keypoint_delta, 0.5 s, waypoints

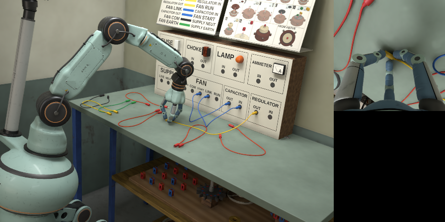R 52 612 1622, -18 98 9, 88 20 -43, 19, tips 0 -18 146, 15 9 147, -15 9 146. Base. Camera 630, 2 34 94, 100 -7 0

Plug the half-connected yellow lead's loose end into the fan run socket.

R497503502500500500500500500t500499501i500500500m500500500 B500500500
